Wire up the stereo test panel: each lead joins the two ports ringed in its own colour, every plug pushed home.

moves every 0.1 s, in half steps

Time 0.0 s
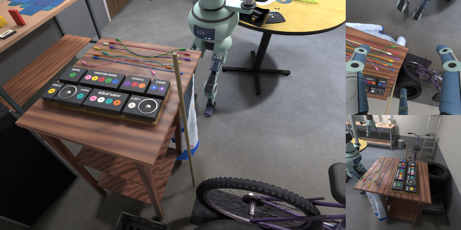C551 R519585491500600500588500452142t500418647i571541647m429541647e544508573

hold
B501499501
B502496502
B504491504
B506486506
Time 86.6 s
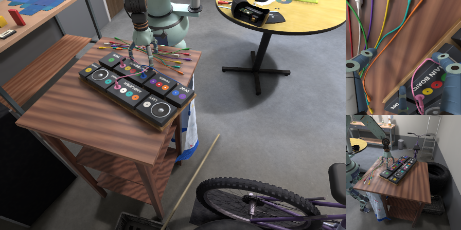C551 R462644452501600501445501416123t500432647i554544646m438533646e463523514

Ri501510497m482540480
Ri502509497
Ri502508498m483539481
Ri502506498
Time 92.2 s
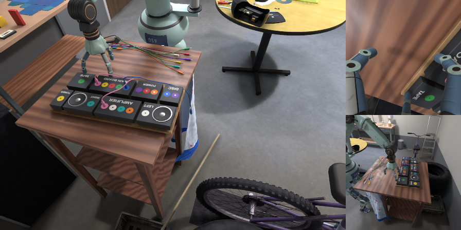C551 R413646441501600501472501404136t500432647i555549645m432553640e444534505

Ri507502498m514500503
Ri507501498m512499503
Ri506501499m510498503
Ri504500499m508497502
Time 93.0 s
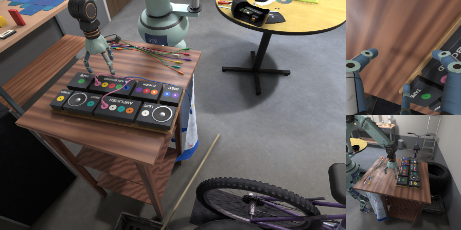C551 R414643441500600500474500404113t500436647i557537646m451536647e445532507

R533436544t500507500i490490501m507489500
R547430545498500500500t500505500i490492500m509492500
R564432534494500498500t500505500i489493500m510493500
R577438525488500495500t500506500i490494500m510494500
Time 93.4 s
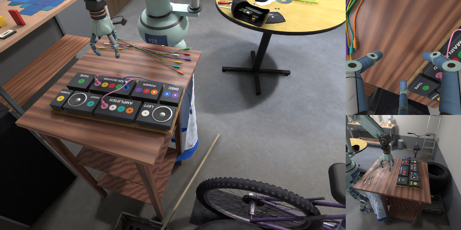C551 R425628450501600497474498404086t500444647i544525646m459524647e453520520

R585446513484500495500t500508500i489494500m510494500
R594454502484500495500t500509500i490494500m509494500
R597464492486500495500t500511500i491495500m504497500
R595472484486500495500t500512500i496498500m503498500
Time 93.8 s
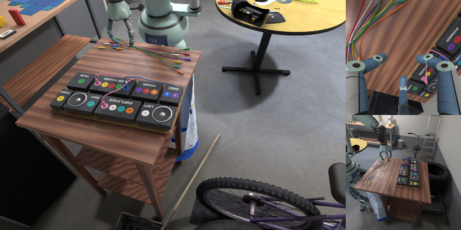C551 R445618451503599486473487404062t500455647i532518647m469517647e461513533

R598478476486500495500t500512500i496498500m502499500
R600482470486500495500t500504499i493496498m508496498
R596486466486500495500t500512496i481489493m518490493
R595490462486500495500t500506499i495497499m506497499
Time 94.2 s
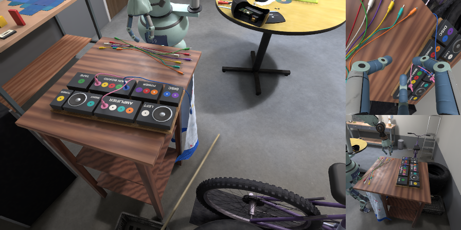C551 R467614444506597475473478406041t500467646i523513644m478513644e465512536

R595494456486500495500t500500501i506503502m494504502
R595498452484500495500t500496502
R591500449486500495500
R587502447486498495500
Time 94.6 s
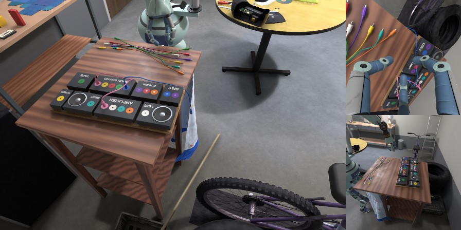C551 R487613434508594466472469409048t500467646i528516646m473516646e469514531

R588506441486498495500
R584506439486500495500
R582508437484500495500
R578510433484500495500
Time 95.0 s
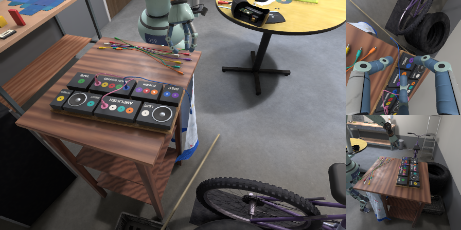C551 R506614420511589456471461413049t500467647i528516646m472517646e475519521

R570512430486500495500
R564514430486500497500
R554514433486500497500
R544512441486500497500
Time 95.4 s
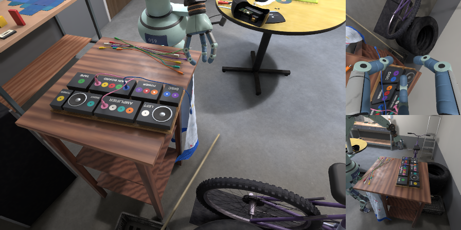C551 R521617405513584448470453417049t500467647i529516646m472517646e483526510

R529510450488500497500
R520508463492500498500
R509504479
hold
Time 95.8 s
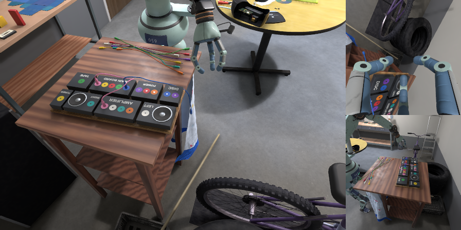C551 R526618396514581443469449420049t500467647i529516646m472517646e486531505

hold
hold
R500508498500496508500t500505500i496498500m504497500
R500516492501494518500
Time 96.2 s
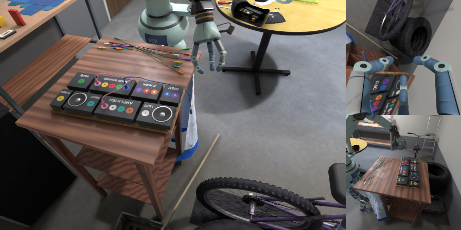C551 R526619396513581443471448419048t500468647i528516646m473516646e486532504

R495528482502492528500t500505500
R488540473504490532500t500505500i496498500m504498500
R478548463504490534500t500505500m504498500
R473552458502490536500t500505500i496498500m504498500
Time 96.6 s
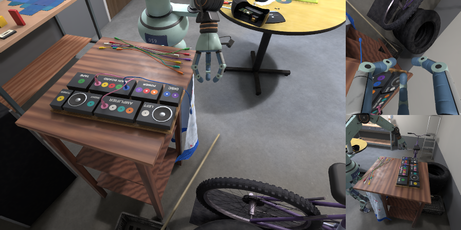C551 R523627391498584446489446416036t500475647i523513646m478513646e491540497

R467554456502490536500t500505500i496498500m504498500
R463554456504490534500t500505500i496498500m504498500
R461552458504490534500t500505500i496498500m504498500
R462550464502490534500t500505500i496498500m504498500
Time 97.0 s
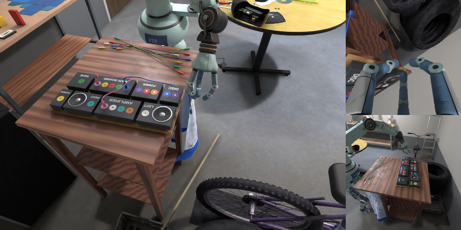C551 R515637382482583448508448415026t500481647i519511646m482511646e495554488

R467540476500490530500t500505500i496498500m504497500
R473530486500492526500t500505500i496498500m504497500
R478520495501494522500t500505500i496498500m504497500
R484514499501496516500t500505500i496498500m504498500
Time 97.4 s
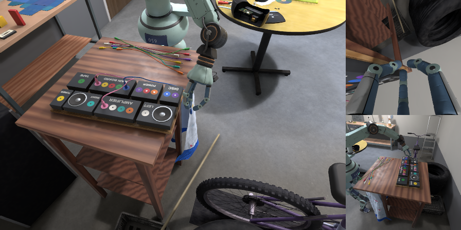C551 R507646377466578447526454415014t500488647i514509646m487508647e497563484

R484506503502498508500t500505500i496497500m504498500
R480504505t500505500i496497500m504498500
R480502505t500505500i496497500m504497500
R482500505i496498500m505497500
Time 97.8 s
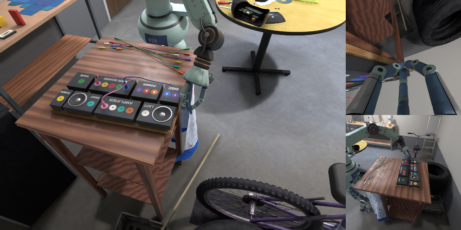C551 R503647378464577447528455415003t500494647i510506647m491505647e496562484

R484500505i496498500m505497500
R486500503i495497499m505497499
R488500503i498499499m503498498
R488498503t500506497i495497497m507496496
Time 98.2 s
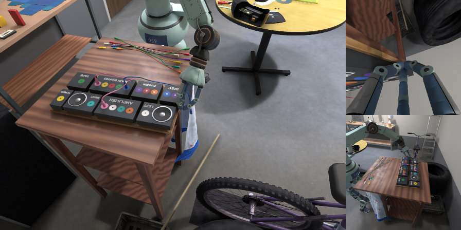C551 R500647379464577447528455415000t500494648i508505647m493504648e494560485

R486500503i495497497
R484500503
R478502505t500504498
R474502506
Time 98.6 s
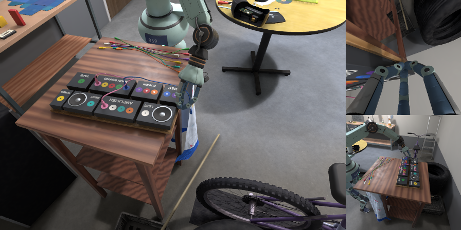C551 R499647379464577447528455415000t500496647i507506647m493506648e493558485

R470504506500498502500t500502498m506495496
R466504506
R462506506m505494496
R458508505t500498500i496494497
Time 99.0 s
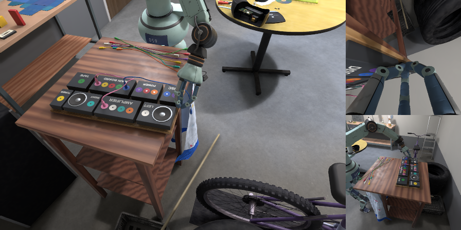C551 R498646380464577447528454416000t500501644i508509648m493509648e493557486

R456510505t500498500i494493496m507492495
R452510505t500500499i488489492m512488492
R449510507t500501500i485487490m515485490
R454516505
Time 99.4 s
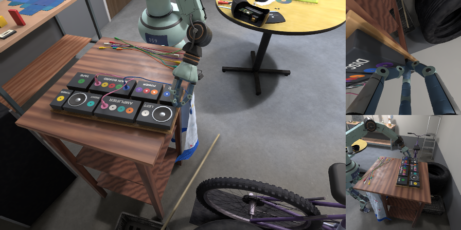C551 R492645382464576446529454416003t500504640i508509648m496511647e490554487

R472520500
R480520501
R482520501
Rt500503499i484487489m513483490
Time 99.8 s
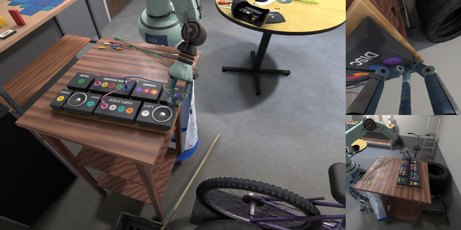C551 R489644382464576446529454416003t500504641i508508648m496511647e488553487

hold
hold
R492512498508496502500t500502500i485488490m514485491
R494502498514492507500t500492503i494493494m505490495
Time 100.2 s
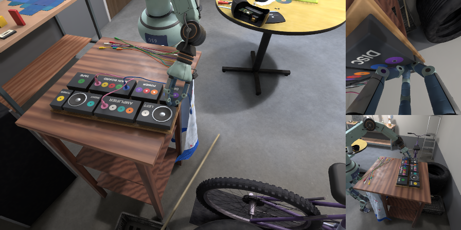C551 R489644382464576446530455416002t500504642i508508648m495511647e488552487

R498492496515488509500t500478504i511503498m487501499
R502482498515484511500t500462505i523511499m474508499
R506476502517484511500i523512501m475511500
R510474507517484511500t500465503i517510501
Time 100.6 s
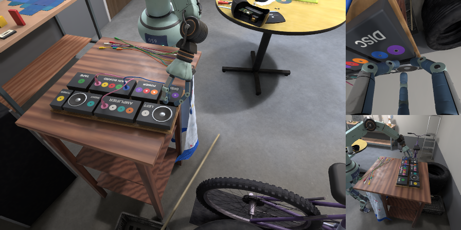C551 R489641382464579451541466415029t500483644i522513646m479513647e488553487

R510478501517482511500t500474500i507504500m492504500
R510478499517482511500t500492500
R512478501517482511500t500504501
R514480501517484513500t500508501
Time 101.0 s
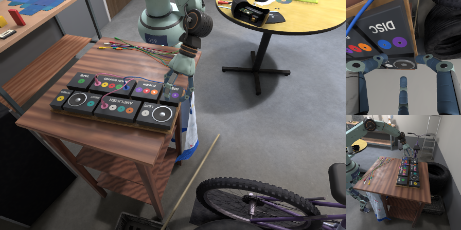C551 R492636382463583457556483419063t500457646i533519647m467519647e489554487

R514484499515484513500
R514486499515482511500
R512486501517482511500
R512488501517484511500
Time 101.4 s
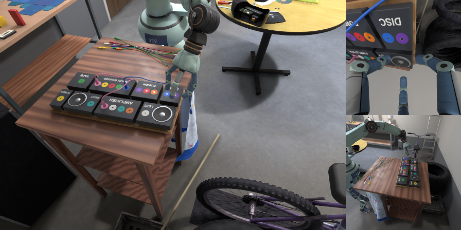C551 R494632382461584462566497425060t500461647i533519647m467519647e492557486

R512490499515484511500
R510492499515484513500
R508494498515482513500
R506496500515484511500
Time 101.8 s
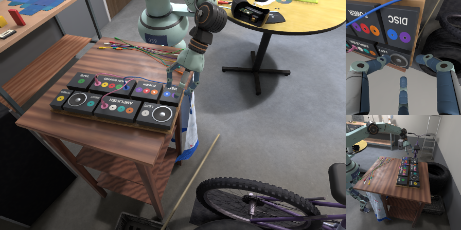C551 R497630383458585468576514436060t500462647i533519647m467519647e495562484

R506498500513486509500
R504500498511488509500
R502500498510490507500
R502504500508492504500
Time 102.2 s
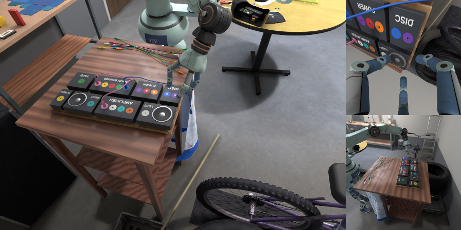C551 R497630383455585472580524445060t500462647i533519647m467519647e496568482

R506514498
R510526497
R508536498
R502538500
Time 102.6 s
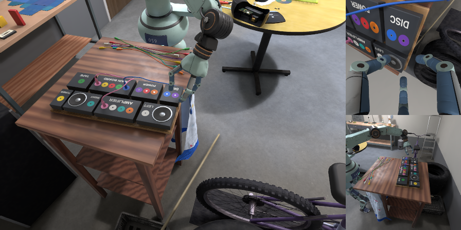C551 R499635382455585473581526447060t500462647i533519647m467519647e498572481

R494536502
R488530501
R486520503
R484512505
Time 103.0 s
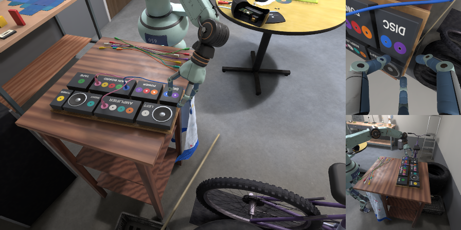C551 R497642383455585473581526447060t500462647i533519647m467519647e497572480

R484506505
R484500503
R484500503
R484500505
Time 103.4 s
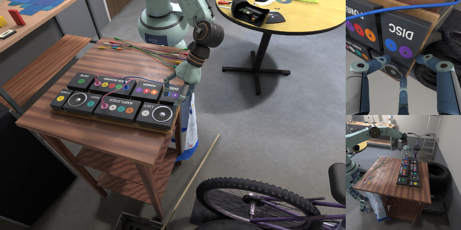C551 R493642384455585473581526447060t500462647i533519647m467519647e494568481

R484500505
R484500505
R482502505i499495500
R478502503i498493500
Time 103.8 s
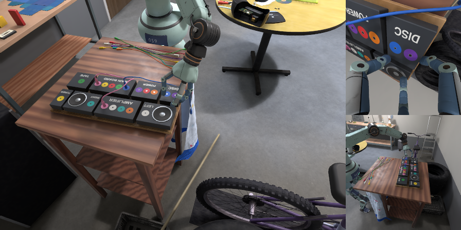C551 R491642385456585472581525447064t500462647i534528647m467519647e493565482

R476502503i497491500
R474504504i495487500
R472506504i493483499
R470506504i492479499
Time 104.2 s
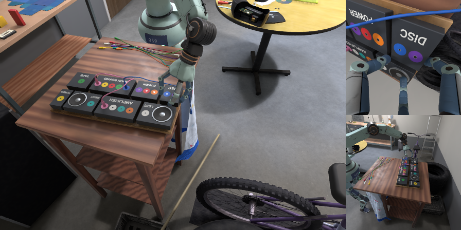C551 R489642385457586472581524447069t500462647i536535646m467519647e491563482

R468506504502500506500i491474499
R466508506i490470499
R462508506i488465498
R460508506i486460497
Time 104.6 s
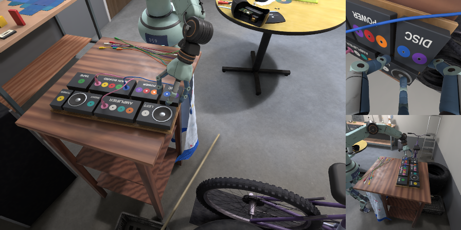C551 R487641386457586472581523446073t500462647i538544645m467519647e489560483

R458508505i484455496
R454508505i483451495
Ri481445494
Ri479440492
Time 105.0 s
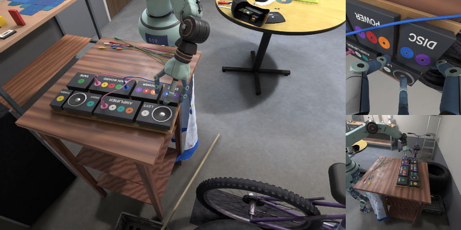C551 R485641387458586472581522446076t500462647i538549644m467519647e488559484

R464510504i477437490
Ri475434487
Ri475433485
Ri476433484
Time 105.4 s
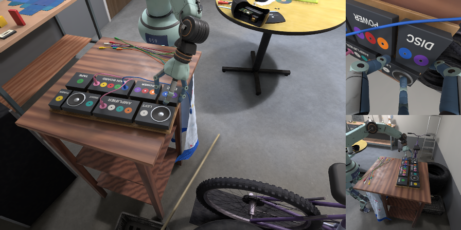C551 R485641387458587472582522446074t500462647i535547644m467519647e488558484

Ri477434483
Ri478435483
hold
hold
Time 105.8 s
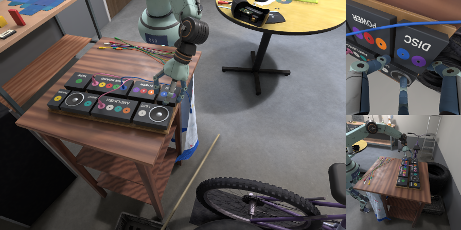C551 R484642387458586472582523447071t500462647i531544644m467519647e488559484

hold
hold
hold
hold
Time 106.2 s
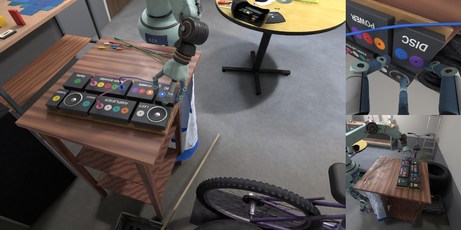C551 R484642387457586472581524447068t500462647i528541644m467519647e488559484

hold
hold
hold
hold
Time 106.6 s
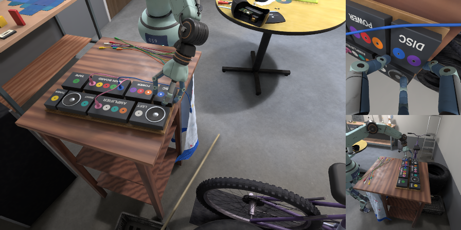C551 R483643387457586472581524447066t500462647i527537645m467519647e488559483

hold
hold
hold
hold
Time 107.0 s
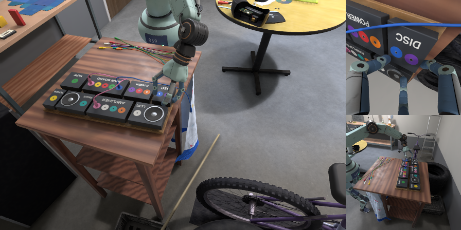C551 R483643387456586472581524447063t500462647i527532646m467519647e488559483

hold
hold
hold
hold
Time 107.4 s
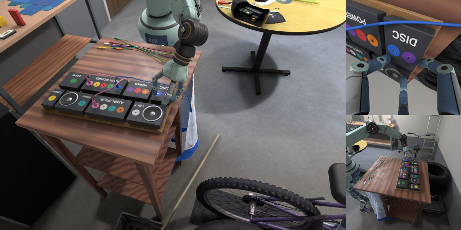C551 R483643387456586472581524446060t500462647i528526646m467519647e488559483

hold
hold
Ri484458481
Ri484458481
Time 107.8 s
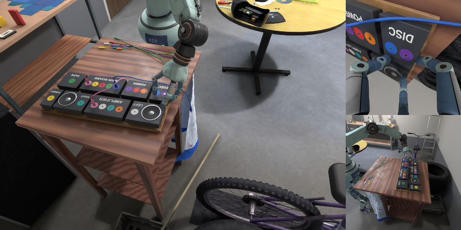C551 R483643387456585472581524446059t500462647i530519646m467519647e488559483

Ri484460481
hold
Ri484463482
Ri484466483
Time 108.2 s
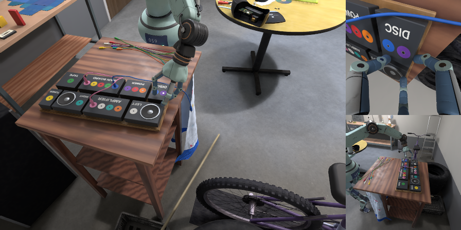C551 R483643387456585472581524446057t500462647i531514645m467519647e488559483

Ri485467484
Ri486468485
R482496503i485471486
Ri486474487
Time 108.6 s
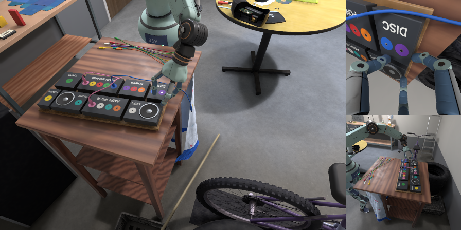C551 R482643387456585472580524446057t500462647i532508645m467519647e488559483

Ri486476488
Ri486478489
Ri486480490
Ri487482491
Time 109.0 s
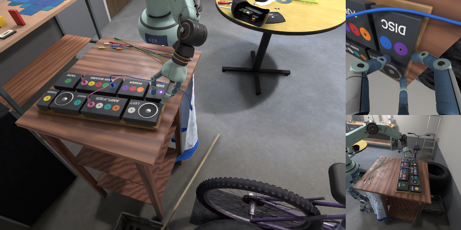C551 R481643387455585473580525446057t500462647i532506645m467519647e487559483

Ri487484492
Ri488485493
Ri488487494
Ri489489495
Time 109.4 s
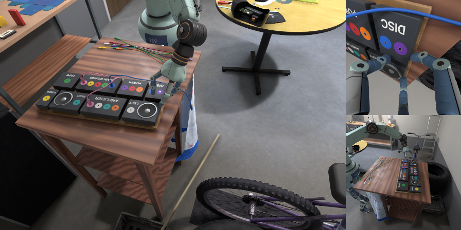C551 R481643387455585473580525446056t500462647i531506644m467519647e487559483

Ri490491495
Ri492493496
Ri493495497
Ri494496498
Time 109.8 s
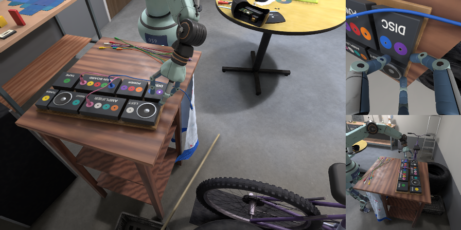C551 R481643387455585473580526446055t500462647i530506644m467519647e487559483

Ri495498499
Ri497500499
Ri498501500
R502490500t500510500i497505502m509495500
R512468501t500513500i499507502m511494500
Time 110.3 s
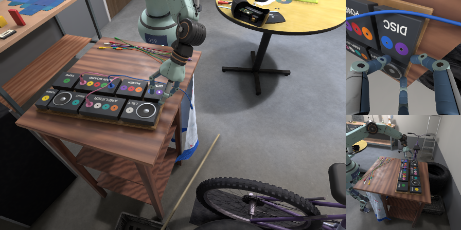C551 R480642387455585473580526447051t500464647i527509645m469518647e487559483

R522452503496506498500t500513500i501507502m511494500
R526454508486526493500t500506498i490497498m508495497
R525464512481542489500t500503500i498500501m502498500
R527472512477550487500i496498500m501499500
